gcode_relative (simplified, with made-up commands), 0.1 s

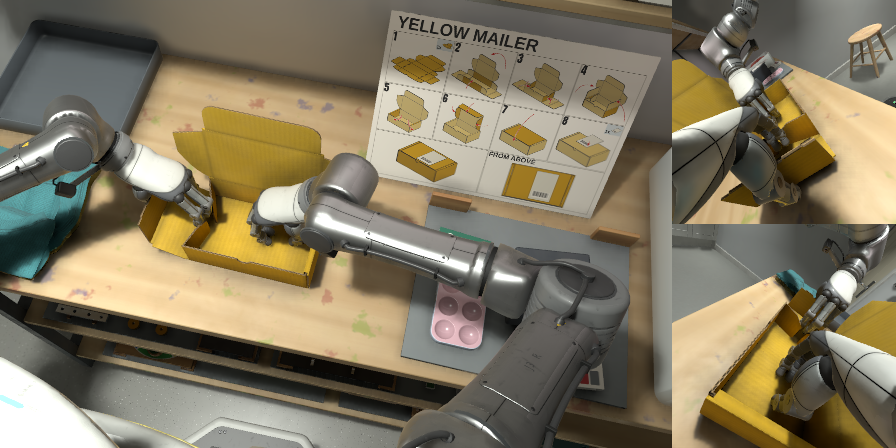R 512 -25 19, 0 0 -100, 5 100 0, 27, tips 15 29 134, 26 72 135, 7 72 135, -11 43 71. L 514 155 38, 0 -10 -100, 3 100 -10, 59, tips 12 -11 134, 25 -86 135, 7 -87 135, -11 -44 71. Base. Camera 101 -188 969, 43 7 -90, 20 -98 2

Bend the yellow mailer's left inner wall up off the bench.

T1 G91 G1 X0.0 Y0.0 Z0.0 A0.0 B0.0 C0.0 S11.6
T2 G91 G1 X0.0 Y-0.7 Z0.5 A0.3 B-0.2 C0.0 S36.7
T2 M100 (thumb) 0.5 -5.5 -1.1
T2 M100 (index) -0.5 2.9 -0.5
T2 M100 (middle) 0.0 2.4 -0.7
T2 M100 (ring) 0.0 0.0 -1.0
